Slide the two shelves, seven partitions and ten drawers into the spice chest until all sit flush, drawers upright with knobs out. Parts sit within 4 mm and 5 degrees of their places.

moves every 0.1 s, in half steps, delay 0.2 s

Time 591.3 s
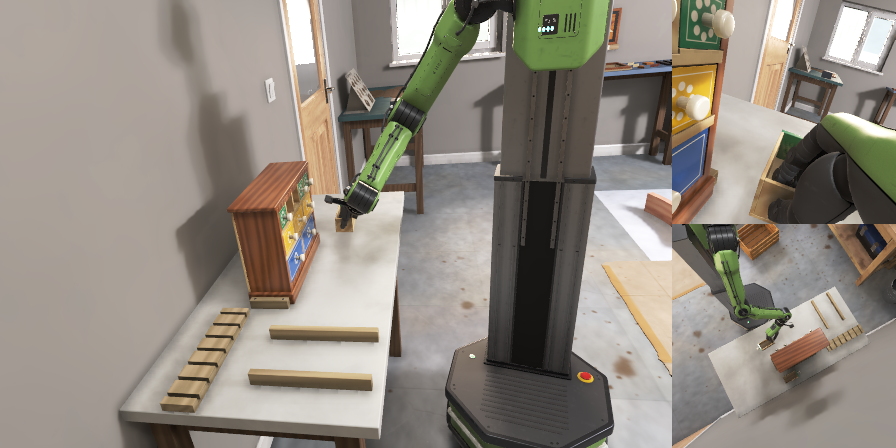C525 R485640556468590531517473595000t515539624i524552625m505552625r490540559e537568564

R484506461493502498500
R486506463493502498500
R489504468495502497500
R493502475496502498500
R496500485
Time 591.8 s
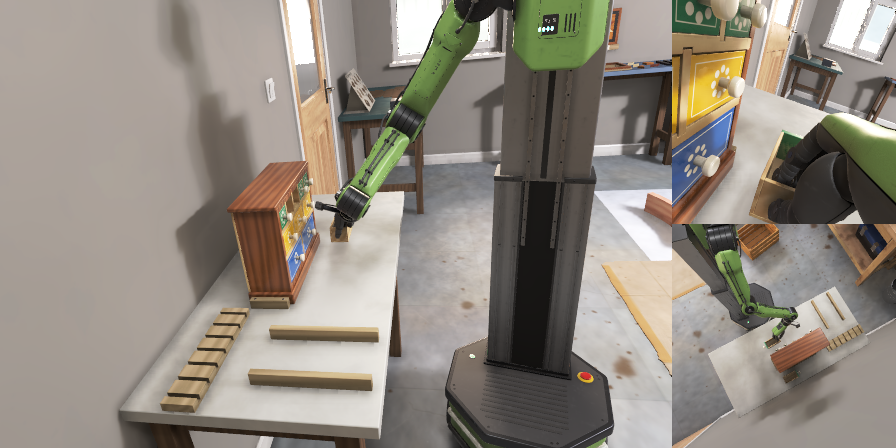C525 R481642546471592526518479596000t515539624i524552625m505552625r490540559e535570555

hold
hold
hold
hold
R500500500
R500510500e501510502
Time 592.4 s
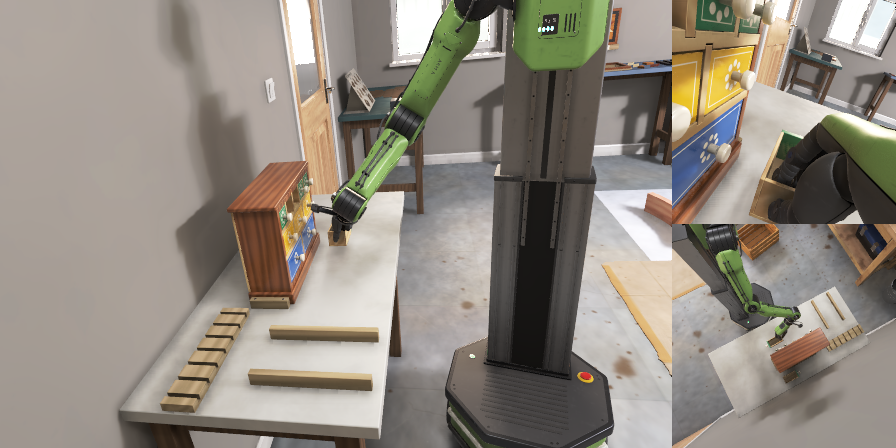C525 R480643542472593524519480596000t515539624i524552625m505552625r490540559e534570551

R503526500e501528502
R503540500e501540502
R500548500e500544497
R499546498e499544498
R499536498e500540503
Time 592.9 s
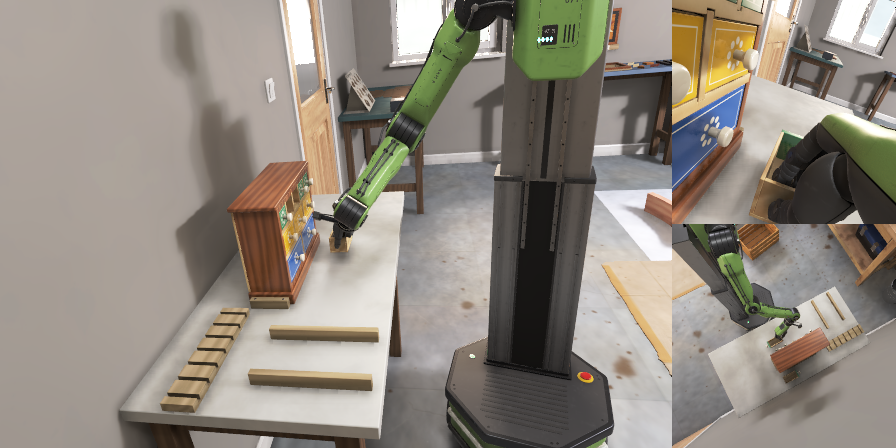C525 R480650542472593524519480596000t515539624i524552625m505552625r490540559e534575551

R500520500e500524503
hold
hold
hold
hold
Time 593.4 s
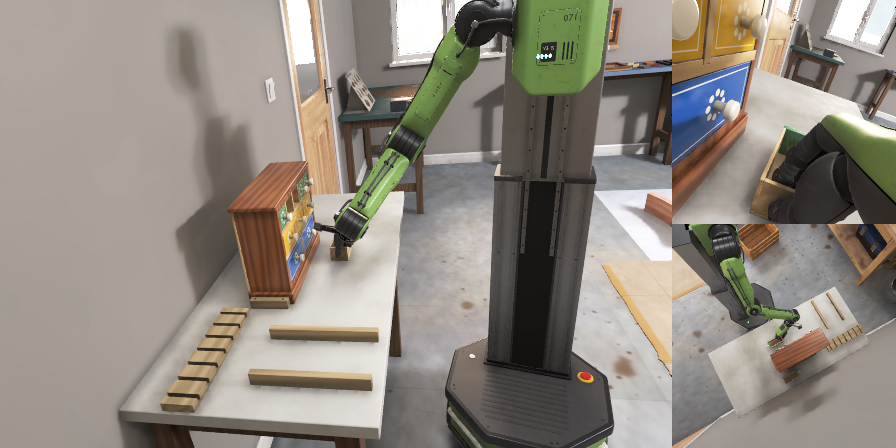C525 R480656542472593524519480596000t516539624i524552625m505552624r490540559e534583551

Rt503516494i498491496m500493496
Rt501505499i499497499m500498499
Rt500499500i500501500m500501500
Rt500498500i500502500m500502500
Rt500497500i500503500m500503500
Rt500496500i500505500m500505500
Rt500492500i499509500m500510500r500500504
Rt499495500m501508500r500500505
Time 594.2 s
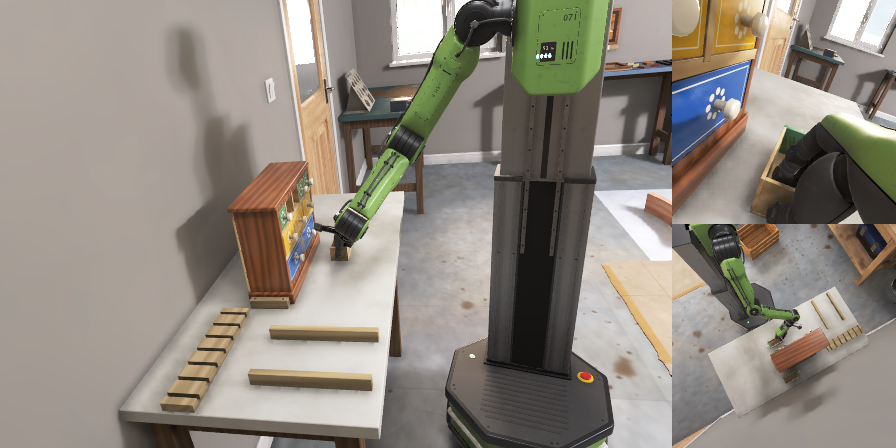C525 R480656542472593524519480596005t516535624i525555625m505555625r490540559e534583551

Rr500500505
Rm501502501r500500504
hold
hold
R502498499
R502488499e500488500
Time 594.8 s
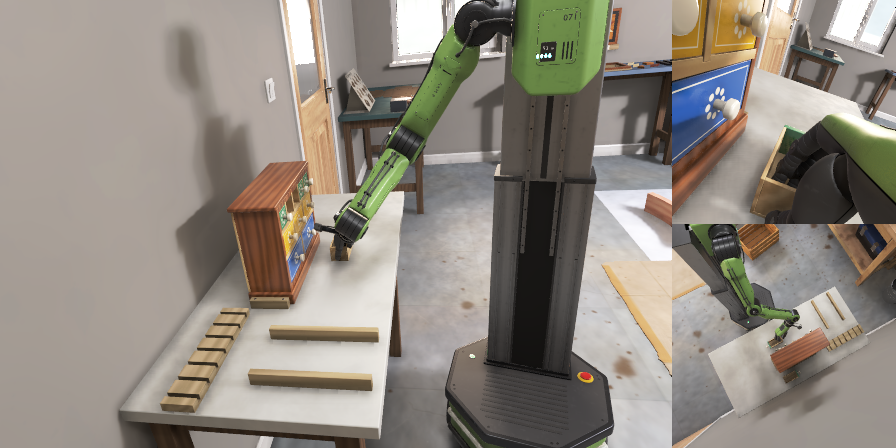C525 R480656542472593524519480596019t515530624i524564625m506564626r490540565e534583551

R500472500e500472500
R498458501e500460503
R500450500e498456504
R501452502e500456503
R501462502e502456499
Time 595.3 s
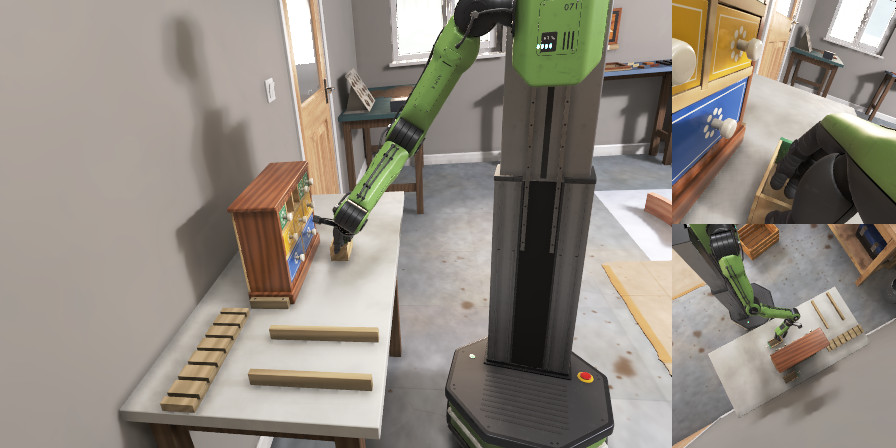C525 R480649542472593525519480596019t515530624i524564625m506564626r490540566e534578551

R501478502e502470496
R500492500e500488497
Re500498500
hold
hold
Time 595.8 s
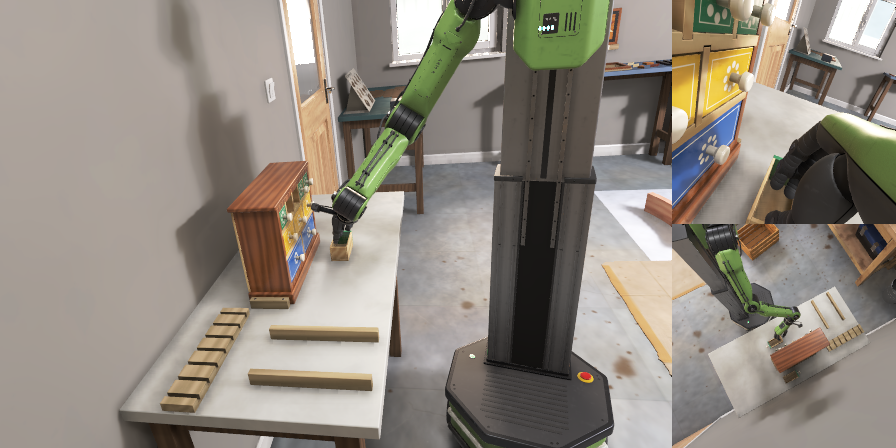C525 R480642542472593524519480596019t515530624i524564625m506564626r490540566e534569551

hold
R503492520506498498500t500498500i500502500m500502500
R505484545513496497500
R508476568519494495500i500502500
R509470585524494491500
R510468599527490489500
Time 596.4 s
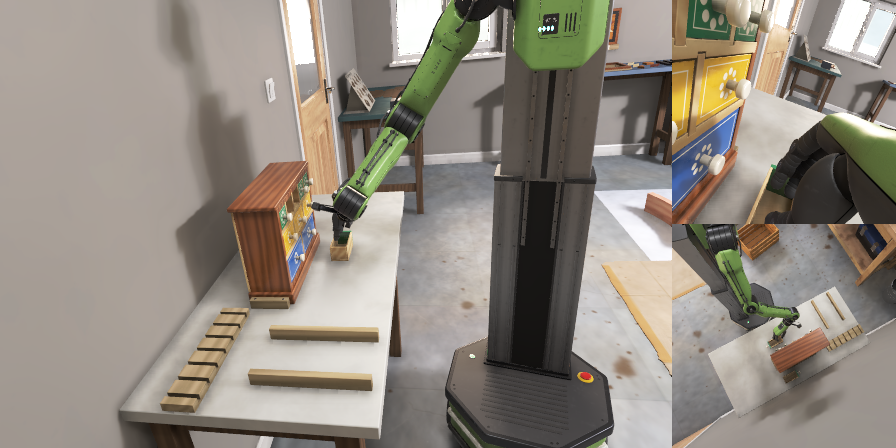C525 R481641547473592528517476595022t515528624i524565625m506566626r490540566e534569555

R511466604529486485500
R511466609529482482500
R508470612528480477500
R507478615526476472500
R505484612524474466500
